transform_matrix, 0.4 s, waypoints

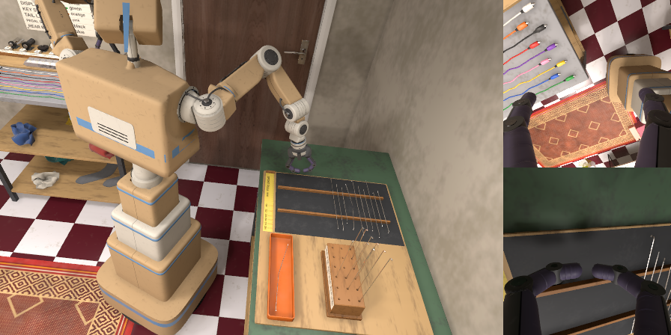R 326 -553 56, 11 -25 -96, 33 -90 27, 10, tips 0 -14 130, 0 13 130. L 350 469 244, 0 0 -100, -1 -100 0, 126, tips 0 75 146, 0 -74 147. Base. Camera -744 -770 1030, 68 28 -68, 46 -88 9
right matrix: 0.937 0.334 0.105 0.326 0.350 -0.904 -0.245 -0.553 0.013 0.267 -0.964 0.056; gripper: 0.010; thumb: 0.000 -0.014 0.130; index: 0.000 0.013 0.130
left matrix: 1.000 -0.008 0.000 0.350 -0.008 -1.000 -0.001 0.469 0.000 0.001 -1.000 0.244; gripper: 0.126; thumb: 0.000 0.075 0.146; index: 0.000 -0.074 0.147
base: 0.000 0.000 0.000

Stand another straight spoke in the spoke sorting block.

right matrix: 0.917 0.385 0.101 0.331 0.398 -0.889 -0.224 -0.549 0.004 0.246 -0.969 0.052; index: 0.000 0.014 0.130
left matrix: 1.000 -0.006 0.001 0.349 -0.006 -1.000 0.000 0.469 0.001 0.000 -1.000 0.245
